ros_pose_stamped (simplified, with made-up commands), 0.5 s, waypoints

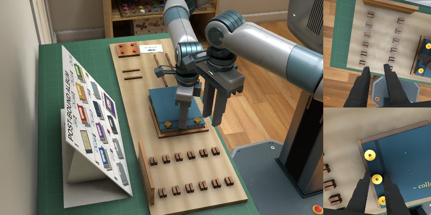R 582 89 63, 0 -1 -100, -49 -87 1, 27. L 584 273 245, 0 0 -100, 25 -97 0, 29. Base. Camera 959 926 924, -25 -71 -66, -95 31 3
right_pose: {position: {x: 0.5822, y: 0.0891, z: 0.0626}, orientation: {x: 0.968, y: -0.253, z: 0.000, w: 0.003}}
right_gripper: {position: 0.0273}
left_pose: {position: {x: 0.5843, y: 0.2730, z: 0.2450}, orientation: {x: -0.992, y: -0.127, z: 0.001, w: 0.000}}
left_gripper: {position: 0.0288}
base: {forward: 0.0000, left: 0.0000, turn_left: 0.000}

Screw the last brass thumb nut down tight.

right_pose: {position: {x: 0.5821, y: 0.0889, z: 0.0632}, orientation: {x: 0.919, y: 0.395, z: 0.002, w: 0.000}}
left_pose: {position: {x: 0.5843, y: 0.2730, z: 0.2451}, orientation: {x: -0.992, y: -0.127, z: 0.000, w: 0.000}}
